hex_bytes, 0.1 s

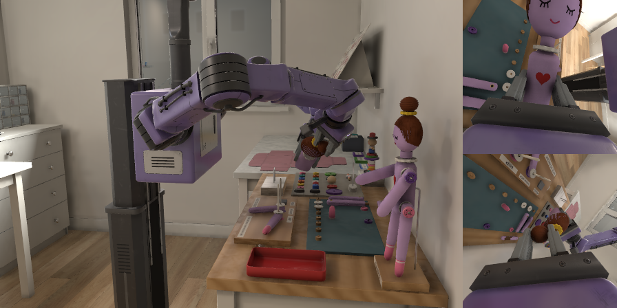R 250 203 1166, -5 67 74, -61 -61 51, 33. L 232 278 1346, -37 64 -67, -92 -36 16, 51. Base. Camera 438, 0 19 98, 100 2 0

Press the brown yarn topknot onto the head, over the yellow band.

7D183F7FA7AE7CF83DFFF800800800800800800910800800800
